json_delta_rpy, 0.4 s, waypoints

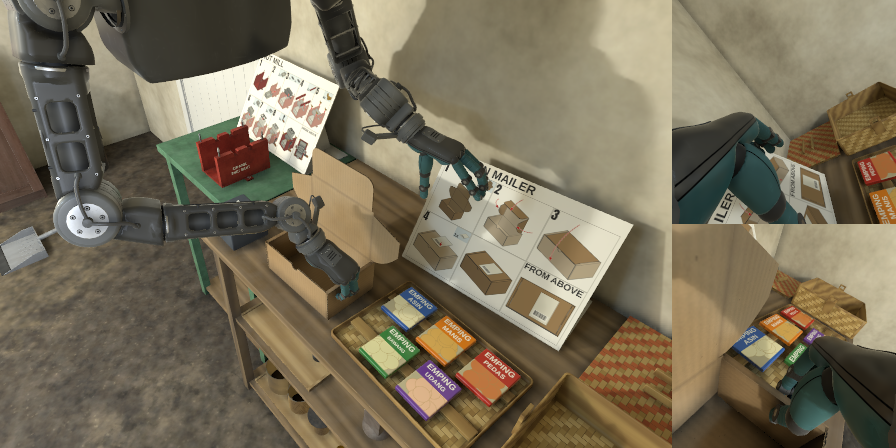R 331 70 76, -3 19 -98, 98 20 1, 4, tips 16 33 124, 22 52 126, 5 50 124, -13 47 122. L 432 252 302, 36 11 -93, -90 -24 -37, 96, tips 15 12 123, 21 -106 124, 4 -106 125, -13 -107 122. Base. Camera 833 -400 832, -58 51 -64, 66 75 0

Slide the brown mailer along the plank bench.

{"right": {"position": {"x": -4.6, "y": 52.9, "z": 0.7}, "rotation": {"roll": 0.1, "pitch": 0.0, "yaw": 26.8}, "grip": 0.00, "thumb": {"thumb_x": 0.3, "thumb_y": 31.9, "thumb_z": -14.0}, "index": {"index_x": -3.4, "index_y": -21.5, "index_z": -10.7}, "middle": {"middle_x": 0.1, "middle_y": -4.3, "middle_z": -2.6}, "ring": {"ring_x": 0.8, "ring_y": -3.5, "ring_z": -1.7}}, "left": {"position": {"x": -0.3, "y": -0.2, "z": -0.4}, "rotation": {"roll": 0.0, "pitch": 0.1, "yaw": 0.0}, "thumb": {"thumb_x": -0.1, "thumb_y": -0.1, "thumb_z": 0.0}, "index": {"index_x": 0.0, "index_y": 0.1, "index_z": 0.0}, "middle": {"middle_x": 0.0, "middle_y": 0.1, "middle_z": 0.0}, "ring": {"ring_x": -0.1, "ring_y": 0.0, "ring_z": 0.0}}, "base": {"forward": -0.2, "left": 0.0, "turn_left": 0.0}}
